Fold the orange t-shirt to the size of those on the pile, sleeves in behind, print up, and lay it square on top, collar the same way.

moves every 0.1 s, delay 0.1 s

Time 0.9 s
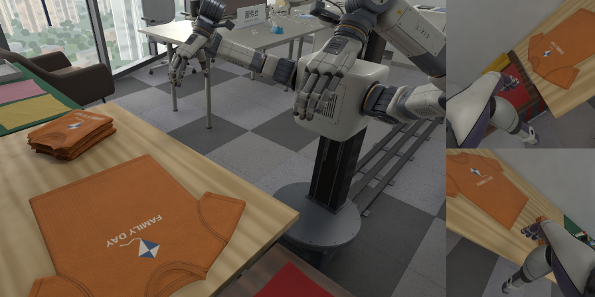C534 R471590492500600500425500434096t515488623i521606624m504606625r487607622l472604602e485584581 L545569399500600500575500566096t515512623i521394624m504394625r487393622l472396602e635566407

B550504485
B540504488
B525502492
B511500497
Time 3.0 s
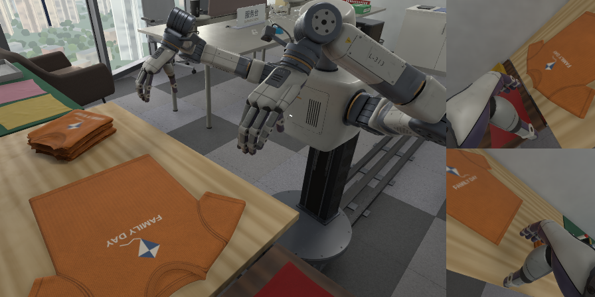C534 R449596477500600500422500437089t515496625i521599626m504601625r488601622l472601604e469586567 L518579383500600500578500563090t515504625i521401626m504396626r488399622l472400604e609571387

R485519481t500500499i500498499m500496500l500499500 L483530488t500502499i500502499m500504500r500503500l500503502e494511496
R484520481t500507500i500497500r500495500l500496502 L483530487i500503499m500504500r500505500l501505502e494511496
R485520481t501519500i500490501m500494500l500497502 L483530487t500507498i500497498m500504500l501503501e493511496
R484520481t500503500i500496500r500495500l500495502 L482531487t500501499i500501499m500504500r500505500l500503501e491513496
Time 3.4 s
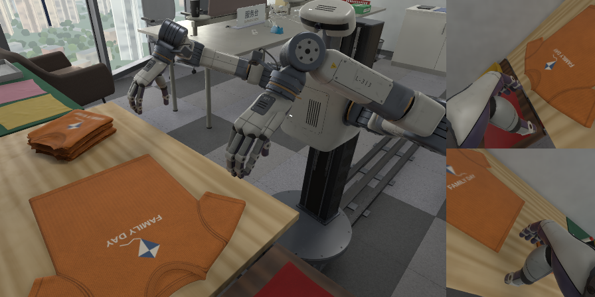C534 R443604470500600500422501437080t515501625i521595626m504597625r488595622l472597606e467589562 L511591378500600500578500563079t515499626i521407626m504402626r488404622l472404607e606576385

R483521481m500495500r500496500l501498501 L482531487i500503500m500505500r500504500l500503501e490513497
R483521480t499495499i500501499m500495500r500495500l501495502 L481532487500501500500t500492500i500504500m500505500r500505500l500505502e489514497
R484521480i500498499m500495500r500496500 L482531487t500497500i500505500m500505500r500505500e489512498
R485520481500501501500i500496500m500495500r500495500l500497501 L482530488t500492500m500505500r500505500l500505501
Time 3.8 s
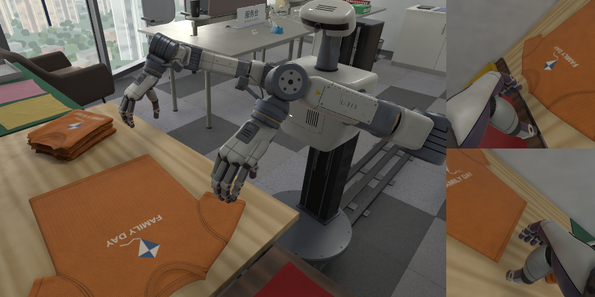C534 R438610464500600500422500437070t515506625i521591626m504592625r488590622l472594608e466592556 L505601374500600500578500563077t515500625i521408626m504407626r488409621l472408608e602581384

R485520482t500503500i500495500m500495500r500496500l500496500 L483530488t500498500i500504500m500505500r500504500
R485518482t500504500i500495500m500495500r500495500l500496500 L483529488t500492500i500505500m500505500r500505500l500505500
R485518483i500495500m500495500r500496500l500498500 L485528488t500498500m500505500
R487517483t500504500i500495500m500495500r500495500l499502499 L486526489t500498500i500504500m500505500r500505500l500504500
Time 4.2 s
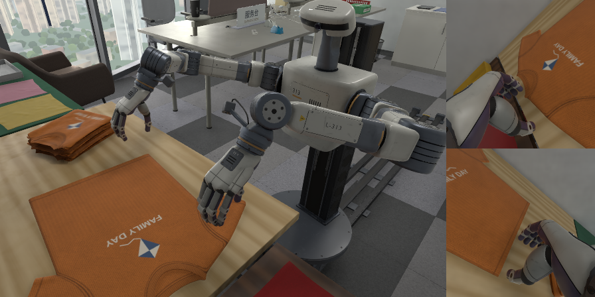C534 R431619456500600501421500438061t515509625i521585625m504584625r488584622l473584610e465594549 L497614369500600500578500562064t515493625i521414626m504414626r488416621l473414609e597586383

R488515485t500504500i500495500r500497500l499503498 L487523490t500498500i500505500m500505500r500503500
R489514486t500506500r500497500l499498498 L487521491i500505500m500505500r500503500l500503500
R490512488t501520497i500490499m500494499 L489519493t500497500i500505500
R492511490t500504500i500497500m500498500 L491516493t500497500
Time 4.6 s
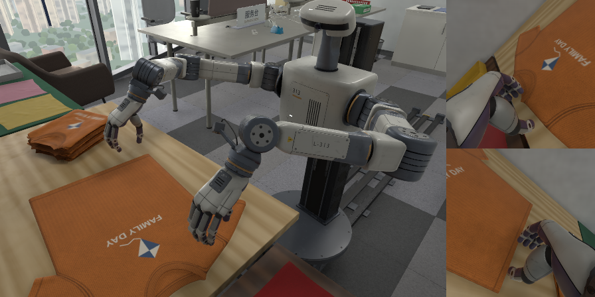C534 R426625450500600501422500438052t515513625i521580625m504580625r488580622l474582611e465597543 L493623365500600500579499562055t515490625i521419626m504420626r488420622l473418609e593591384

R495506494t500497500i500501500 L495510496t500496500
Ri500504500 Lt500497499i500503499m500501499
Ri500502500 L500500500t500491499i500505499m500503499
Lt500499500i500499500m499500500
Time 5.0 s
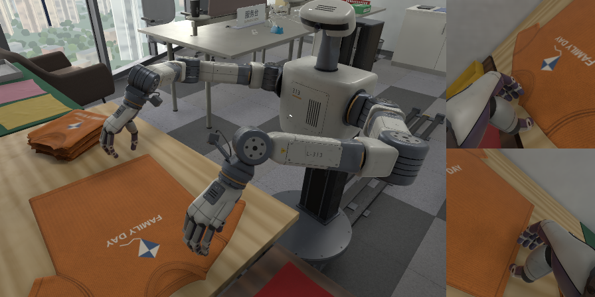C534 R423628447500600500422500438045t515518624i521577625m504577625r488579622l473580609e465598540 L489628363500600500578500562047t515485625i521423625m504422625r488421622l473420609e591593384

R500500500 Lm500499500
hold
Li500499500m500499500
hold
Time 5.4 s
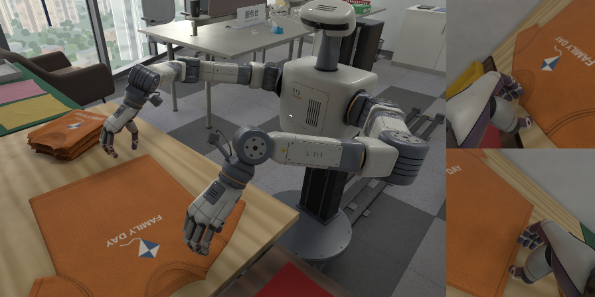C534 R423628447500600500422500438047t515516624i521578625m504578625r488579622l473580609e465598540 L489628363500600500578500562046t515483625i521423625m504423625r488421622l473420609e591593384

hold
R501504500 L500503500
R500508500 L500507500
R500511501 L499511501
R500512501 L499513501
R500514502 L499514501e502503499
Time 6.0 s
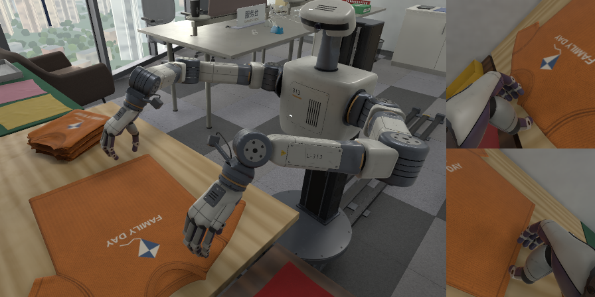C534 R423630447500600500422500438047t515516624i521578625m504578625r488579622l473580609e465599541 L489630363500600500578500562047t515484625i521422625m504422625r488421622l473420609e591594384

R500515502 L500515500e503502499
R500515501 L500515500500501500500
R500514501 L500514500
R500512501500501500500 L500512500
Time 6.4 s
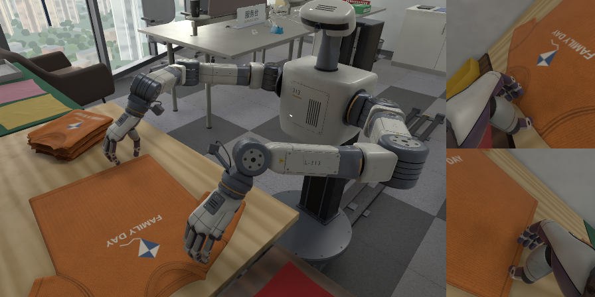C534 R424635447500600500421500438047t515516624i521578625m504578625r488579622l473580609e465602542 L489635363500600500579500562047t515484625i521422625m504422625r488421622l473420609e591595383

R500510501 L500510501
hold
L500502500
hold
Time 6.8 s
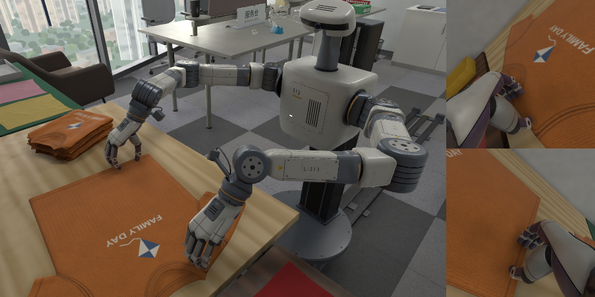C534 R424640448500600500421500439047t515516624i521578625m504578625r488579622l473580609e464603543 L489640364500600500579500561047t515484625i521422625m504422625r488421622l473420609e592597383

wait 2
R499501500 L500501500
R499502500
R500502500
L500501500
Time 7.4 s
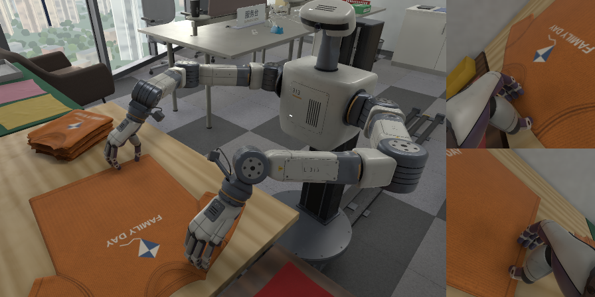C534 R423640448500600500421500439047t515516624i521578625m504578625r488579622l473580609e464603543 L489640363500600500579500561047t515484625i521422625m504422625r488421622l473420609e592597383

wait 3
R500501500 L500501500
R500502500
L500502500
L500501500
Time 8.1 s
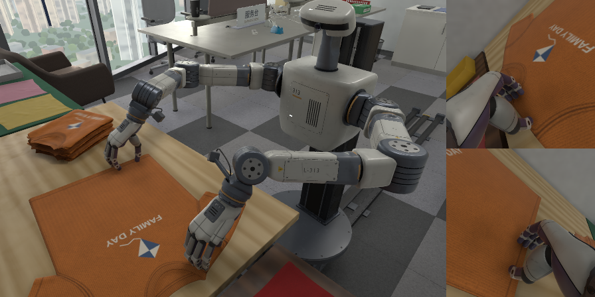C534 R423641448500600500421500439047t515516624i521578625m504578625r488579622l473580609e464604543 L489640363500600500579500561047t515484625i521422625m504422625r488421622l473420609e592597383

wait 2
R500501500 L500501500
R500502500
L500502500
hold
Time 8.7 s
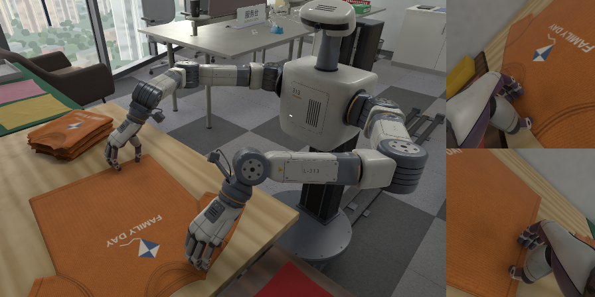C534 R423641448500600500421500439047t515516624i521578625m504578625r488579622l473580609e464604543 L489641364500600500579500561047t515484625i521422625m504422625r488421622l473420609e592598383

hold
hold
R500501500 L500501500
R500502500
L500502500
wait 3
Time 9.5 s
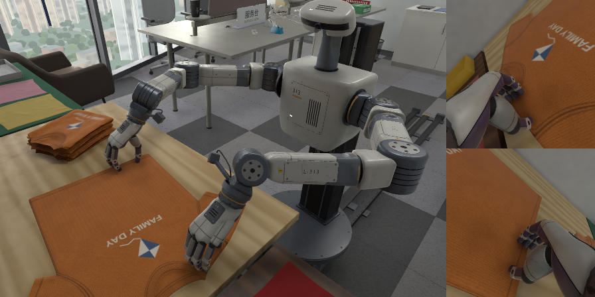C534 R424642448499600500421500439047t515516624i521578625m504578625r488579622l473580609e464604543 L489642364500600500579500561047t515484625i521422625m504422625r488421622l473420609e592598382

R500503500
L500503500
R500504500
Lt499501499
hold
R499503500500500499500
Rm499500500 Li501501501m501501501
hold
R500503500500500501500 L499502500500500500500
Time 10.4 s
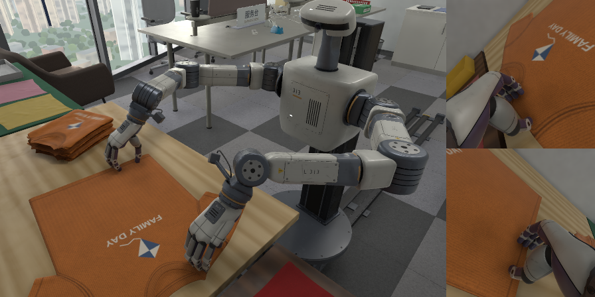C534 R424642448500600500421500439047t515516624i521578625m504578625r488579622l473580609e464604543 L489642364500600500579500561047t515484624i521422625m504422625r488421622l473420609e592598382

R500503500499500502500 L499503500499500501500t500500501i500501500
R500503500498500502500t500504500i500498500m500499500r500494500l500494500 L500503500499500502500t501496500i500504499m500502499r500508500l500508500
R500503500t501513498i500494499m501497499 Lt501489499i499507499m499503499
Rt502522496i500489499m501494499 Lt501484498i499509499m499505499
